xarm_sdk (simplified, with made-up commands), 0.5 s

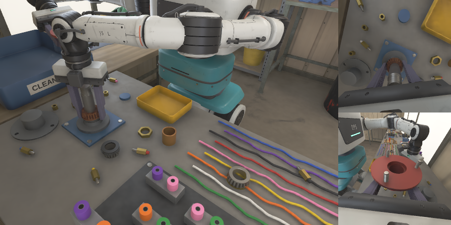R 373 -248 1031, 7 89 -45, 100 -8 -1, 71. L 470 -83 895, 0 0 -100, -55 84 0, 57. Base. Camera 740 432 1326, -62 -49 -62, -63 77 2
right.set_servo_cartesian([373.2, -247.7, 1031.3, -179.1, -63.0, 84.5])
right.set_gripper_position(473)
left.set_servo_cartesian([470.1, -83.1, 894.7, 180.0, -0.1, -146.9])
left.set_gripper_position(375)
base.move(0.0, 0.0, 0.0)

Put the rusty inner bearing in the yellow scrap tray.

right.set_servo_cartesian([372.5, -248.0, 1035.2, -179.2, -63.4, 84.5])
right.set_gripper_position(406)
left.set_servo_cartesian([470.4, -83.1, 907.6, 180.1, 0.1, -101.5])
left.set_gripper_position(309)
base.move(-0.2, 0.0, 0.0)
